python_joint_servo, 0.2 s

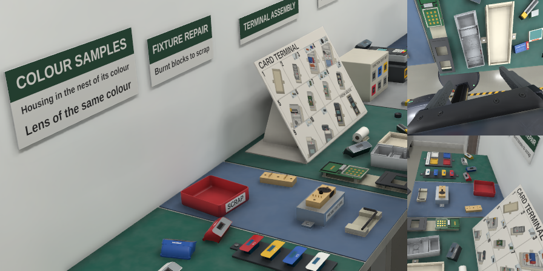R joints 54 23 92 0 65 -54, 300 -329 188, 0 0 -100, 0 -100 0, 110. Torso joints 458. Base. Camera 166 1378 792, 40 -84 -37, -91 -40 -7
arm.servo_j([0.941, 0.401, 1.604, 0.000, 1.136, -0.941])
arm.gripper.move(0.110)
torso.move(0.458)
base.move(0.000, 0.000, 0.000)

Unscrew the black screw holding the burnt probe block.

arm.servo_j([0.940, 0.402, 1.604, -0.001, 1.136, -0.939])
base.move(0.009, 0.009, 0.000)
